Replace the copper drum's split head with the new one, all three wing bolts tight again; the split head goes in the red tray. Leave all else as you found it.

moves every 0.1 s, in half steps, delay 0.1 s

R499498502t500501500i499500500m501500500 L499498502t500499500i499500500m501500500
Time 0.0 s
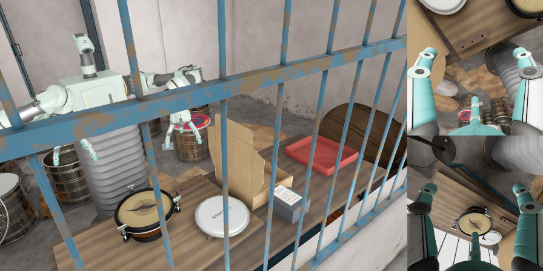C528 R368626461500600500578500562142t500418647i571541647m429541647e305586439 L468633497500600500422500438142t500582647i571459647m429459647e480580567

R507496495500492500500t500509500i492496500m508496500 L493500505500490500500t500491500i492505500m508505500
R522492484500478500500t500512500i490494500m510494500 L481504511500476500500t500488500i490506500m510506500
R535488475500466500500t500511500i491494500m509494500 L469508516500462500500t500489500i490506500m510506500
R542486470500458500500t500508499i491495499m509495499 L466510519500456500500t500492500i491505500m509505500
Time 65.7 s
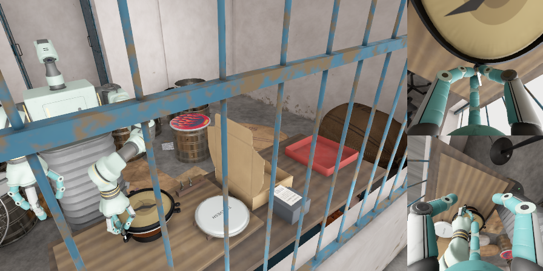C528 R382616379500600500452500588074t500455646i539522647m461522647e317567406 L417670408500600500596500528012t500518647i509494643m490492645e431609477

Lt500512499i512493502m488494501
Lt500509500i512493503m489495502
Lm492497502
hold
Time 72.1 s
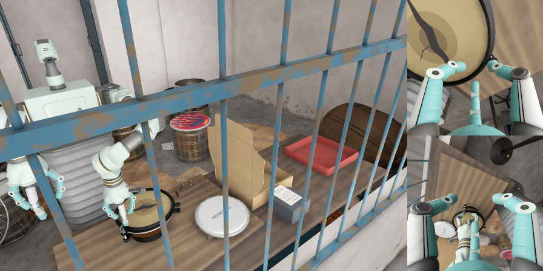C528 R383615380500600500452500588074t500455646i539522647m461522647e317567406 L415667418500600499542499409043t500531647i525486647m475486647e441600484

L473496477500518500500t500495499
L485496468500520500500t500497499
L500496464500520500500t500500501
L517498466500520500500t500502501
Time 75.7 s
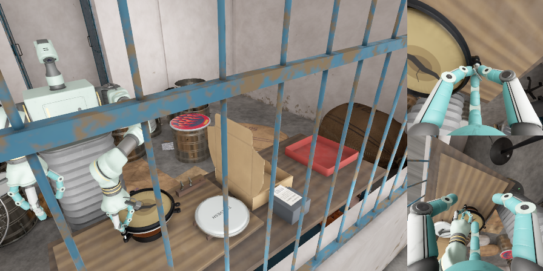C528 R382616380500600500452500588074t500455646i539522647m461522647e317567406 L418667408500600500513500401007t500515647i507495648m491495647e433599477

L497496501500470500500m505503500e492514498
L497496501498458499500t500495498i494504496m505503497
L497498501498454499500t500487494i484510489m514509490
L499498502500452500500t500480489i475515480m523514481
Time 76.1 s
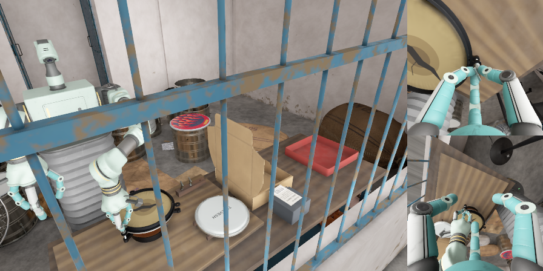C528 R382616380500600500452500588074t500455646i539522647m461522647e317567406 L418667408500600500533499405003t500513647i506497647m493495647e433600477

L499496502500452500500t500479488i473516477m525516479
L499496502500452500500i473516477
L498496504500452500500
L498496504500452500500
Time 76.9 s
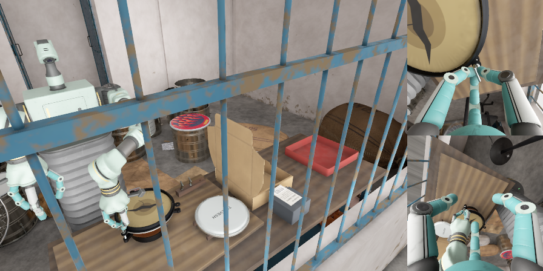C528 R382615380500600500452500588074t500455646i539522647m461522647e317567406 L418667408501600500580499440000t500512646i505497647m495495646e432602477

L499496502499454502500
L499494502499468502500
L500492504
L500492504
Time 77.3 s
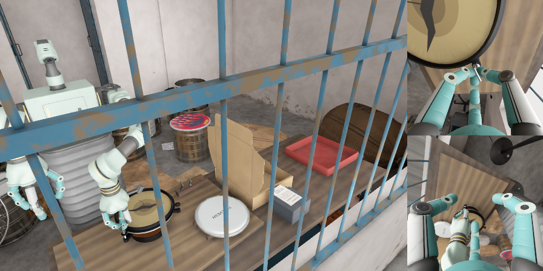C528 R382616379500600500452500588074t500455646i539522647m461522647e317567406 L418666407500600499590500456000t500512646i505497647m494496646e432603477

hold
L498496504500500500500
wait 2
R504506506500486500500t500504500i496498500m504498500 L498480504
R510516507501470498500t500512500i490494500m510494500 L498464504
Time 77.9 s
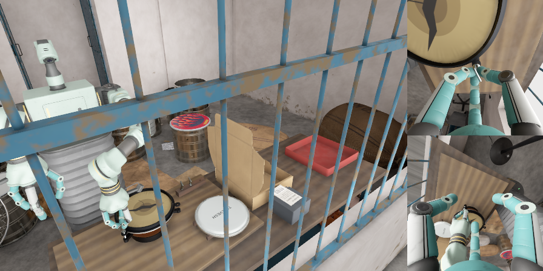C528 R383616380500600500449500586071t500457646i538522647m462522647e317567406 L418665407500600500590500456000t500512646i505497647m494496646e432602477

R513524509503456499500i490494500m510494500 L500446504
R515526510503452499500t500512500i489494500m511494500 L505442512500498500500
R515526510503452499500t500512500i489494500m511494500 L522446536500490500500
R517528511502454496500t500503500i495497499m505497499 L542454564500480500500
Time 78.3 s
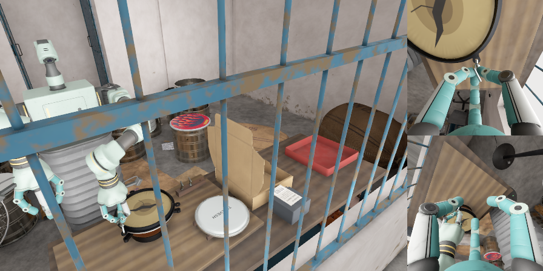C528 R385620380500600501430499571045t500470646i526515647m474515647e319569406 L418657409500600499590500457000t500512646i505497647m494496646e434596478

R517526511502454496500t500516494i480488491m520488491 L562470594500472500500
R519526512502452496500t500504500i496498500m504498500 L572484611500466500500e590506593
R517526511502452496500t500514495i484491493m516491493 L576494620500464500500e589514604
R515526510502452496500t500496503i505503504m495503504 L578498620502462501500e580516608
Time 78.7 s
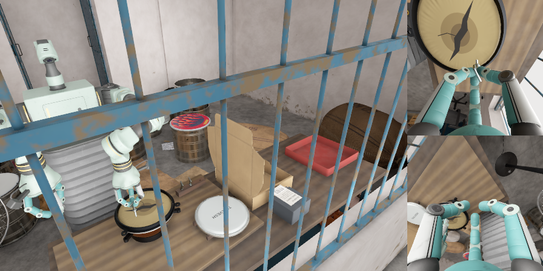C528 R388625382502600503413500549020t500480644i515509644m485509644e321572406 L430653425500600499597499474000t500512646i505497647m494496646e450596494

R513528509502454496500t500507498i490494496m510494496 L578498620502462501500e572514611
R513526509502454496500t500494503i508505504m492505504 L577496618502462501500
R513528509502454496500 L577498618500464500500
R513526509502452496500 L577498618500464500500
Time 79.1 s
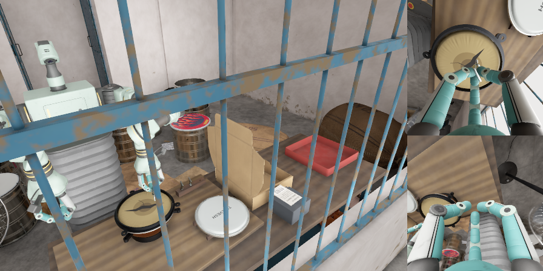C528 R391630383502600505403501523021t500480645i515509645m485509645e323576406 L444654445500600499600500496000t500512646i505497647m494496646e462598514

R514526507500452496500 L577500618500464500500
R514526507500452496500 L575502617502462501500
R514528507500454496500 L575510617502462501500
R512528506500454496500 L573520616502464501500
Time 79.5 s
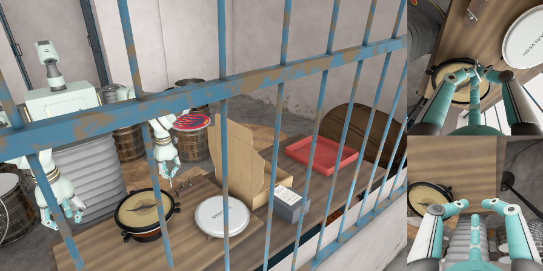C528 R395636384503600506400504492029t500477646i519511646m481511646e326578407 L459655467500600499598500521000t500512646i505497647m494496646e469599535

R512528508503454495500 L572534613500464500500
R512526508501454494500 L570544610500466500500
R512526508501452494500 L569552607501466498500
R512526506501452494500 L568556604503468499500
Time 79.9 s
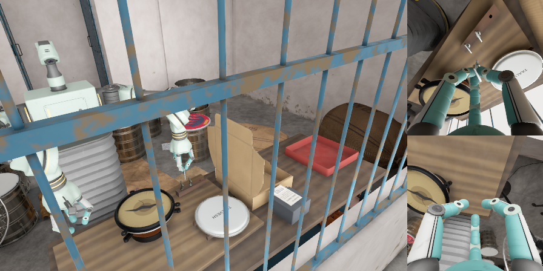C528 R397641385504600508407507465029t500477646i519511646m481512646e328581407 L472663486500600499592500540000t500512646i505497647m494496646e470602555

R512528506501452494500 L567560602501468498500
R514528507501454494500 L562562594500470500500
R512528508500454496500 L544564572500478500500
R512524508500456496500 L525560544500486500500
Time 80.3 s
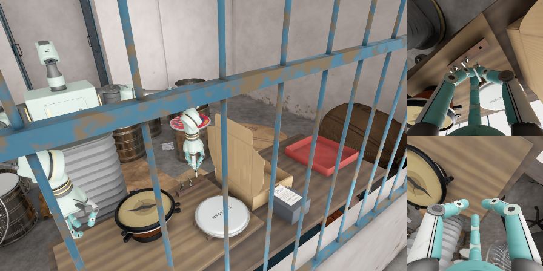C528 R400646386505599510420510441029t500477646i519511646m481512646e331585408 L482674500500600500584500554000t500512646i505497647m494496646e468606569

R506516505500468496500 L509540518
L502520505
R497502501 L497502501
hold
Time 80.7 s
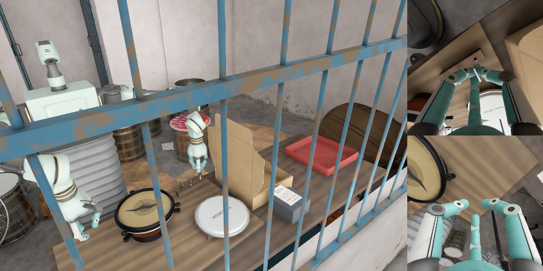C528 R401648386505599511427511433029t500477646i519511646m481512646e333586409 L483678502500600500583500555000t500512646i505497647m494496646e467607570

hold
hold
hold
hold
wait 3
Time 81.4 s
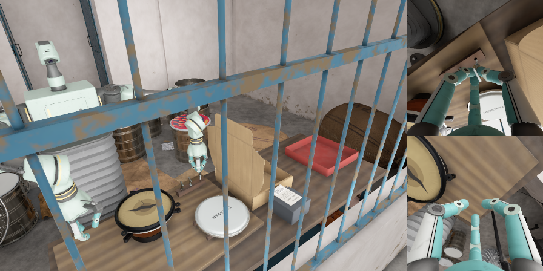C528 R401648386505599511427511433029t500477646i519511646m481512646e333586409 L483678502500600500583500555000t500512646i505497647m494496646e467607570

R493496501 L495496497
hold
L495496497
hold
hold
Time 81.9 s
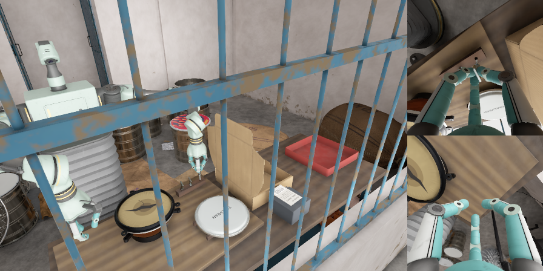C528 R401648386505599510427511433029t500477646i519511646m481512646e332586409 L482678501500600500583500555000t500512646i505497647m494496646e467608570

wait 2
L495498502504498500500
L495500502506498501500
L495502502
L495504502
L496506503
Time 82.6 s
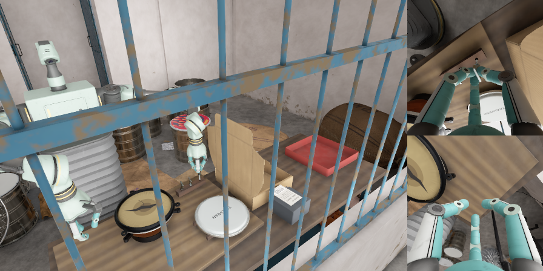C528 R401648386505599510427511433029t500477646i519511646m481512646e332586409 L482679501499600502583499556000t500512646i505497647m494496646e468608568

L497508501
L497508501
L497508501
L497510501
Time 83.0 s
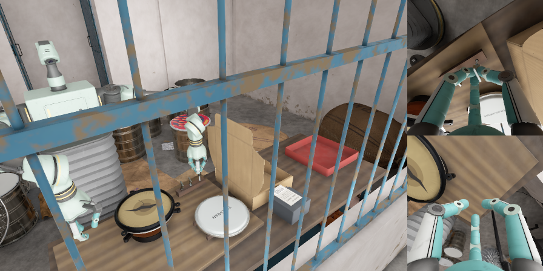C528 R401648386505599510427511433029t500477646i519511646m481512646e332586409 L482680501499600502583499556000t500512646i505497647m494496646e468609568

L497510501
L497510501
L497510501
L497510501
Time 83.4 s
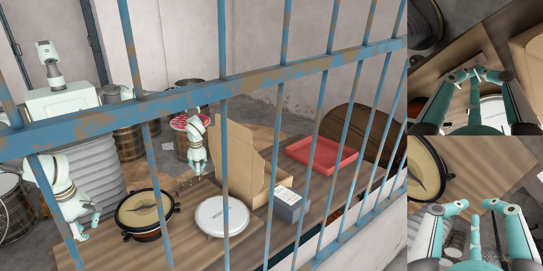C528 R401648386505599510427511433029t500477646i519511646m481512646e332586409 L482683501499600502583499556000t500512646i505497647m494496646e467610568

L496510500
L496510500
L498508499
hold
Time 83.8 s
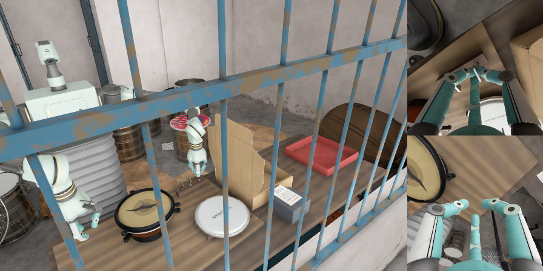C528 R401648386505599510427511433029t500477646i519511646m481512646e332586409 L482685501499600502583499556000t500512646i505497647m494496646e467611568

L497500501
hold
hold
hold
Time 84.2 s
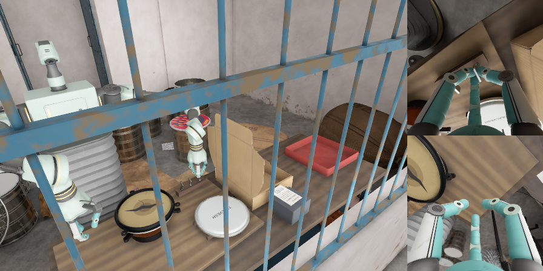C528 R401648386505599510427511433029t500477646i519511646m481512646e332586409 L482686501499600502583499556000t500512646i505497647m494496646e467611568

R502508505499484497500 L497494501t500483490i477514482m521513483
R509516509500470496500 Lt500493496i490506493m509506494
R516526517499456493500 L497492501t500501500i501500500m499500500
R519524521499456493500 L497490501t500502500i502499500m498499500
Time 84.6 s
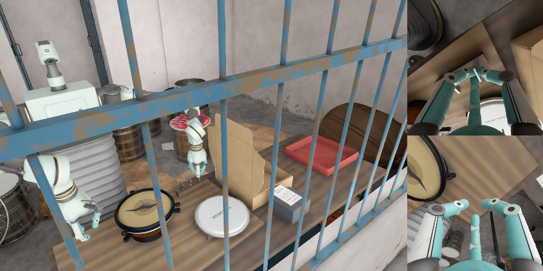C528 R403650387506599511437512424029t500477646i519511646m481512646e334588409 L482685501499600502583499556002t500513646i505497647m494495646e467611568

R512518520500468496500 Lt500502500i502499500m498499500
R505508512 Lt500503499i503498499m497498499
Lt500510500i512493500m490495500
Lt500511500i513492500m489495500
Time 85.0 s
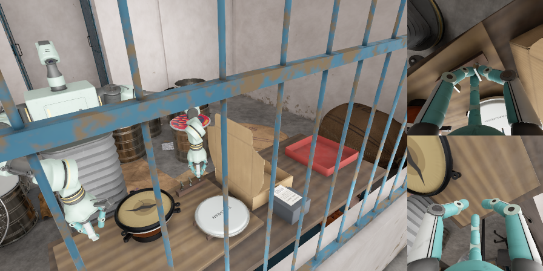C528 R405653389506599512448513415029t500477646i519511646m481512646e336589410 L482685501499600502583499556008t500516646i508495647m491494646e467610568

Lt500507500i511494500
Lt500501500
Lt500498500i502499500
hold
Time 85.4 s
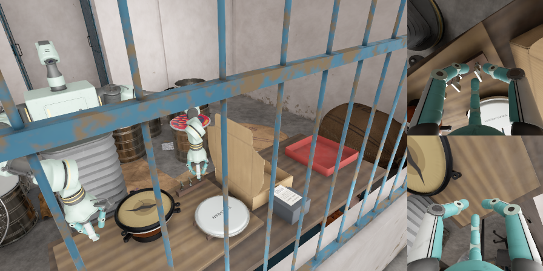C528 R405653389506599512448514415029t500477646i519511646m481512646e336589410 L482685501499600502583499556030t500524646i520489647m481489646e467610568

hold
R497494505 L497480501
R500492509 L496464498500502500500
R502488514 L493444496500508500500
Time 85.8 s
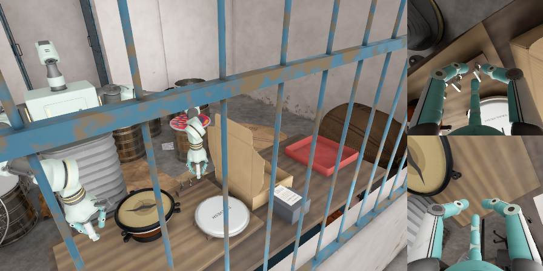C528 R405652390506599512448513415029t500477646i519511646m481512646e336589410 L482682501499600502583499556030t500523646i520489647m481489646e467609568

R503486517500498500500 L487434491500520500500
R505484521 L475428478497544501500
R507484522 L465424467496566503500
R508482524499498497500 L457424458495582502500
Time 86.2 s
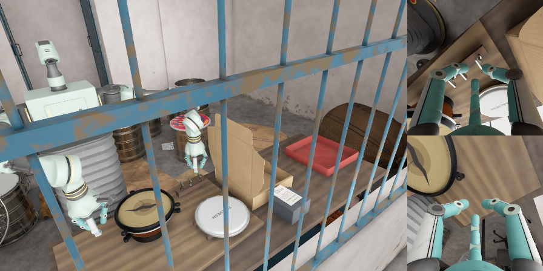C528 R407650393506599512449513415029t500477646i519511646m481512646e337588411 L479672498499600501593500538030t500523646i520489647m481489646e468605567

R509480527 L454424454495588502500
R510476530 L452426453495590502500
R511474531500498500500 L454426454495590502500
R513474531 L453428456493590501500
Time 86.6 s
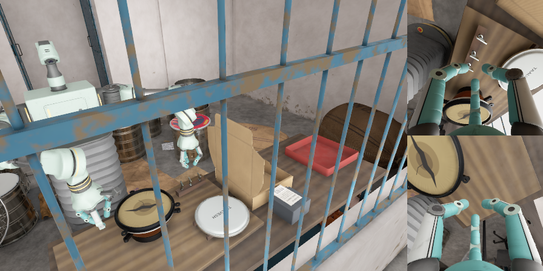C528 R409646398507599512450513414029t500477646i519511646m481512646e337585411 L470658489498600498598502480030t500523646i520489647m481489646e469600562

R513476531500496500500 L453430456493590501500
R512476533 L454436454492590498500
R512474533 L452442453492590498500
R510474532501498498500 L454450454492590498500
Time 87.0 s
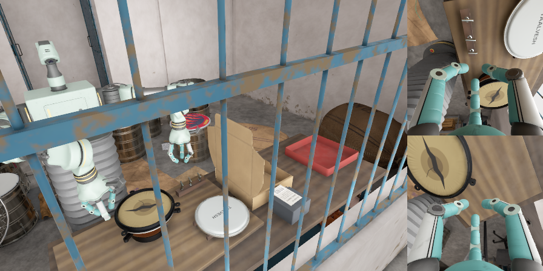C528 R412643403506599512451513414029t500477646i519511646m481512646e339583413 L463648482497600495574499433030t500523646i520489647m481489646e470595555

R510474532 L451456455492590498500
R510476530500496500500 L453464456491590495500
R511478528 L453468456491590495500
R510480525500498500500 L454470454489590495500
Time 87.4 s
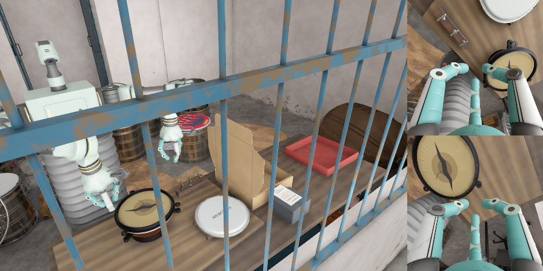C528 R415639408506599512453513413029t500477646i519511646m481512646e341580415 L455642474496600492530494405030t500523646i520489647m481489646e470591548

R508482524 L454472454491590495500
R505484521 L452474453490590493500
R504486518500498500500 L454474454490588493500
R502488514 L456476459490580493500
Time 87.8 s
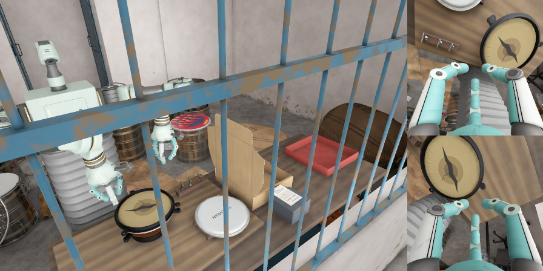C528 R417637411506599512453514413029t500477646i519511646m481512646e343579416 L448638466494599489478488403030t500523646i520489647m481489646e469587541

R501490512 L464478466492568494500
R500492509 L475486478493546496500
hold
L495496497
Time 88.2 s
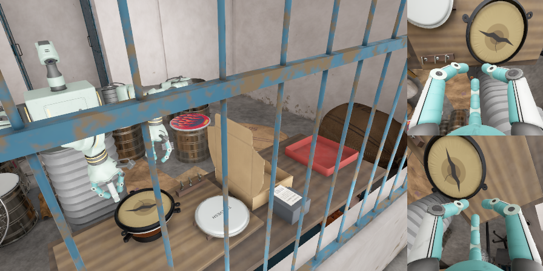C528 R417636412506599512454514412029t500477646i519511646m481512646e343578417 L444636462494599487454486412030t500523646i520489647m481489646e468585536

hold
hold
hold
R494498499 L496498500
R492498498 L494498499 B500500501
